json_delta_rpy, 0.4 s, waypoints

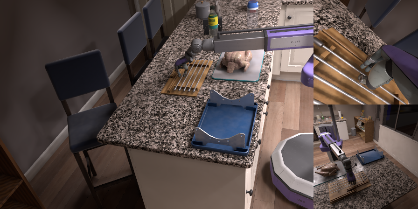R 801 394 47, 0 0 -100, 96 28 0, 14, tips 15 33 122, 24 62 123, 6 62 123, -8 31 78, -18 32 71. Base. Camera -232 1699 1072, 57 -57 -59, -78 -61 -16

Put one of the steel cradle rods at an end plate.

{"arm": {"position": {"x": -0.3, "y": 0.5, "z": -12.5}, "thumb": {"thumb_x": -0.1, "thumb_y": 0.1, "thumb_z": 0.0}, "index": {"index_x": 0.0, "index_y": -0.2, "index_z": 0.6}, "middle": {"middle_x": 0.0, "middle_y": 0.6, "middle_z": 0.0}, "ring": {"ring_x": -0.2, "ring_y": 0.0, "ring_z": 0.3}, "little": {"little_x": 0.7, "little_y": 0.2, "little_z": 0.1}}}
